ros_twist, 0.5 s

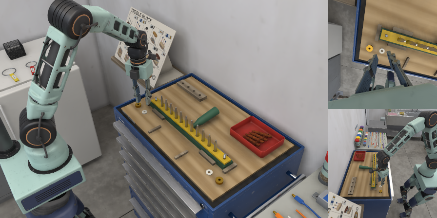R 472 99 90, 0 0 -100, 50 -87 0, 34. Base. Camera -55 -866 905, 43 65 -63, 81 -58 -6

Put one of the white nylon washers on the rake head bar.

twist: {linear: {x: -0.001, y: 0.003, z: -0.048}, angular: {x: -0.01, y: 0.00, z: -0.14}}
gripper: {position: 0.034}
cmd_vel: {linear: {x: 0.000, y: 0.000}, angular: {z: 0.000}}
